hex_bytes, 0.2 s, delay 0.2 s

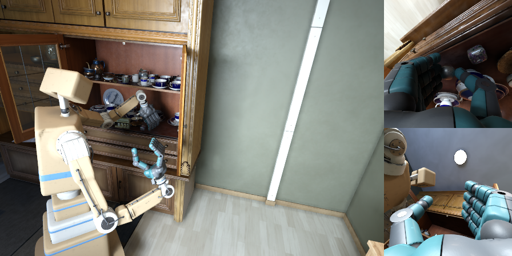R -205 592 1020, -44 -89 11, 90 -44 6, 79, tips 0 -54 180, 43 51 184, 14 51 184, -14 51 184, -43 51 184. L -286 765 1712, 26 95 16, -73 8 68, 33, tips 0 31 180, 43 -27 183, 14 -27 183, -14 -27 183, -43 -27 183. Camera 1618, 3 41 91, 100 -6 0

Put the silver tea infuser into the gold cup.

8008008008008008007D18008008008008008008008008008007EF7FA8008008007FC8EF6FC7EA7776C7E32800800800800800800800800800800800800800800800
